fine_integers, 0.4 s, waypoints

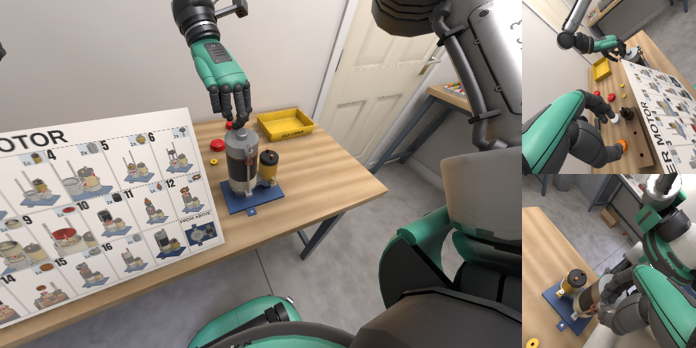R 469 -121 217, -1 0 -100, -96 -30 1, 16, tips 15 31 124, 24 62 125, 6 63 125, -10 40 66, -21 39 59. L 495 212 337, 1 0 -100, -18 98 0, 41, tips 15 -19 124, 24 -75 126, 6 -75 126, -10 -40 66, -21 -39 59. Base. Camera 137 -33 421, 60 -30 -75, -39 -92 5
46866,-12118,21688,25285,-18634,-122,1621,1471,3129,12416,2378,6230,12549,581,6272,12513,-978,4029,6595,-2148,3938,5936,49473,21241,33749,-2874,31176,28,4107,1503,-1895,12423,2369,-7501,12560,624,-7503,12555,-981,-4042,6621,-2097,-3916,5925,0,0,0

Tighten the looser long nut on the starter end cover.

46898,-12113,21450,25249,-18672,-99,1299,1471,3330,12416,2378,5930,12549,681,6026,12493,-980,4018,6531,-2165,3952,5883,49477,21249,33741,-2876,31174,28,4096,1500,-1871,12422,2359,-7526,12557,621,-7531,12550,-987,-4060,6626,-2151,-3949,5887,-8,-9,0
